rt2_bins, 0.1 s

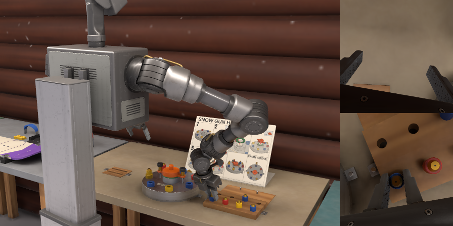R 404 -285 38, 42 -3 -91, -7 -100 0, 23. L 548 261 174, 47 0 -88, 0 -100 0, 110. Base. Camera -961 -1136 788, 76 60 -23, 62 -79 -1

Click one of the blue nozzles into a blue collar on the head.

0 128 128 132 128 128 128 227 128 128 128 128 128 128 0 128 128 128
